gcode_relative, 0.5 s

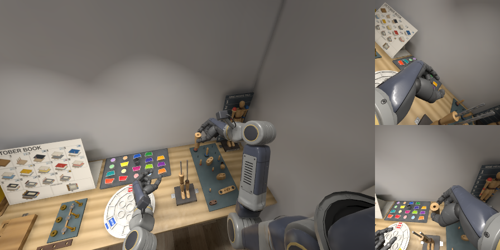R 483 -146 1203, 15 64 -75, 98 -22 0, 10, tips 16 29 124, 16 63 125, 7 45 63, -10 43 55, -22 42 51. L 429 49 1077, 72 -61 -34, -65 -76 0, 17, tips 15 -24 124, 15 -69 126, 6 -43 75, -10 -40 66, -22 -39 60. Base. Camera 113 -18 1634, 71 -16 -69, -21 -98 0

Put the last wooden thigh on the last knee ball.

T1 G91 G1 X-42.4 Y48.8 Z7.2 A0.0 B0.4 C2.1 S0.0
T2 G91 G1 X-0.1 Y0.4 Z0.0 A0.0 B0.0 C0.0 S17.0
